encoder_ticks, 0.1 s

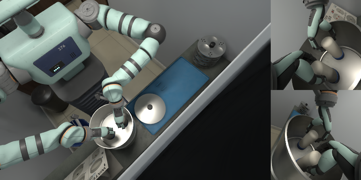R joints 102 59 -109 118 77 -31 51, 426 -78 261, -1 0 -100, 61 79 -1, 40, tips 11 12 104, 18 64 105, 4 65 105. L joints 81 45 -79 117 73 -77 88, 431 13 262, 0 0 -100, -86 52 0, 40, tips 14 -12 105, 18 -65 105, 3 -65 106. Torso joints 371. Base. Camera 611 16 989, -31 20 -93, 68 73 -7
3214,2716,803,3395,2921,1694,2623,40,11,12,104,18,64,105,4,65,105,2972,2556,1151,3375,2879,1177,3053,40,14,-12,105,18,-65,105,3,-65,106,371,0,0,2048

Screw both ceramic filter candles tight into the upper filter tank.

3176,2693,868,3454,2787,1430,3107,25,15,34,100,17,50,102,4,56,103,2948,2596,1172,3328,2985,1368,2616,26,13,-33,101,18,-52,103,4,-57,103,371,0,0,2048
